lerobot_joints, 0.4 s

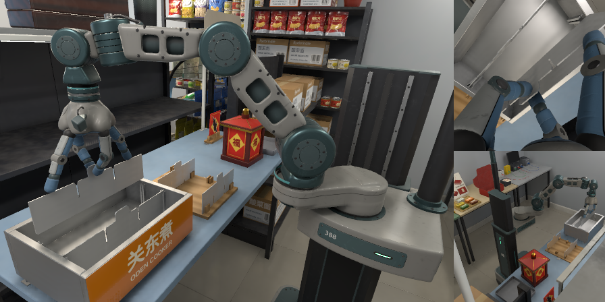R joints 43 15 36 64 -1 81 28, 440 -505 231, 0 1 -100, 11 -99 -1, 0, tips 0 -7 156, 102 0 154, 0 6 157, -97 0 156. Torso joints 581. Base. Camera 762 57 521, -78 -50 -37, -55 83 5
{"j1.pos": 42.5, "j2.pos": 14.6, "j3.pos": 35.7, "j4.pos": 63.8, "j5.pos": -1.4, "j6.pos": 80.7, "j7.pos": 27.9, "grip.pos": 0, "thumb_x.pos": 0.0, "thumb_y.pos": -7.4, "thumb_z.pos": 156.0, "index_x.pos": 102.3, "index_y.pos": 0.0, "index_z.pos": 154.0, "middle_x.pos": 0.0, "middle_y.pos": 6.4, "middle_z.pos": 157.0, "ring_x.pos": -97.2, "ring_y.pos": 0.0, "ring_z.pos": 156.1, "t1.pos": 581.0, "forward.pos": 0.0, "left.pos": 0.0, "turn_left.pos": 0.0}

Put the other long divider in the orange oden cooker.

{"j1.pos": 41.6, "j2.pos": 14.3, "j3.pos": 35.1, "j4.pos": 67.3, "j5.pos": 4.3, "j6.pos": 76.6, "j7.pos": 23.6, "grip.pos": 0, "thumb_x.pos": 0.0, "thumb_y.pos": 18.6, "thumb_z.pos": 137.1, "index_x.pos": 102.8, "index_y.pos": 0.0, "index_z.pos": 153.9, "middle_x.pos": 0.0, "middle_y.pos": -33.6, "middle_z.pos": 119.9, "ring_x.pos": -97.8, "ring_y.pos": 0.0, "ring_z.pos": 155.7, "t1.pos": 581.1, "forward.pos": 0.0, "left.pos": 0.0, "turn_left.pos": 0.0}
